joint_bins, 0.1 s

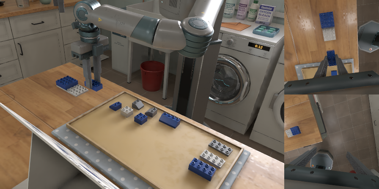R joints 99 29 -85 88 -82 99 -120, 655 -150 1113, 0 0 -100, 0 -100 0, 128. L joints 69 46 -66 94 77 -100 -21, 641 325 941, 0 0 -100, -90 -44 0, 31. Torso joints 736. Base. Camera 848 1099 1390, -40 -75 -53, -89 45 4

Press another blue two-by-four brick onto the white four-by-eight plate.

128 128 128 128 128 128 128 255 128 118 126 121 125 129 130 35 128 128 128 128
